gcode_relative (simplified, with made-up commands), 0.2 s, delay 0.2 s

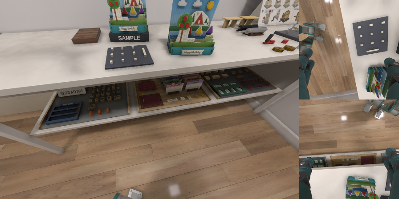R 436 -215 275, 0 0 -100, -48 88 0, 126, tips 0 -75 145, 12 74 147, -12 74 146. L 439 216 265, 4 0 -100, 96 28 3, 126, tips 0 75 145, 12 -74 147, -12 -74 147. Base. Head 18 50. Camera 181 24 218, 61 20 -77, 31 -95 0

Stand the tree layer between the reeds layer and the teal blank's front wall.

G4 P0
